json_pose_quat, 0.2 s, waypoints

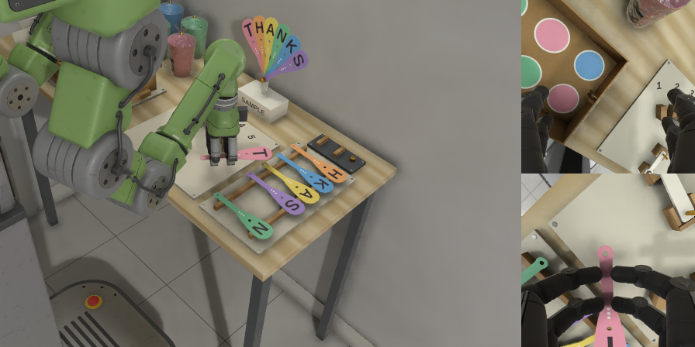R 386 -111 833, -1 -1 -100, 58 82 -1, 7, tips 18 -13 130, 18 11 130, -18 11 131, -18 -12 131. L 405 232 912, 28 -3 -96, 59 -78 20, 126, tips 18 74 147, 18 -74 147, -18 -74 147, -18 74 147. Base. Camera -287 -766 1671, 57 45 -68, 68 -72 9
{"right": {"position": [0.386, -0.111, 0.833], "rotation": [0.001, -0.304, -0.953, 0.005], "gripper": 0.007, "thumb": [0.018, -0.013, 0.130], "index": [0.018, 0.011, 0.130], "middle": [-0.018, 0.011, 0.131], "ring": [-0.018, -0.012, 0.131]}, "left": {"position": [0.405, 0.232, 0.912], "rotation": [0.061, 0.935, 0.325, 0.127], "gripper": 0.126, "thumb": [0.018, 0.074, 0.147], "index": [0.018, -0.074, 0.147], "middle": [-0.018, -0.074, 0.147], "ring": [-0.018, 0.074, 0.147]}, "base": [0.000, 0.000, 0.000]}

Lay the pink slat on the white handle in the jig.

{"right": {"position": [0.391, -0.070, 0.833], "rotation": [-0.002, -0.112, -0.994, 0.001], "gripper": 0.000, "thumb": [0.018, -0.008, 0.128], "index": [0.018, 0.003, 0.126], "middle": [-0.018, 0.002, 0.126], "ring": [-0.018, -0.003, 0.126]}}
